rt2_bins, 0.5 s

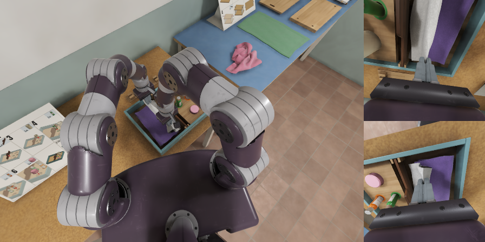R 376 -44 112, 1 -1 -100, -47 88 -1, 4. L 531 38 114, 1 -1 -100, -48 88 -1, 4. Base. Camera 3 -15 880, 43 -11 -90, -25 -97 0

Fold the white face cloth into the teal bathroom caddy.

0 110 164 91 128 128 128 245 110 163 91 128 128 128 249 128 128 128
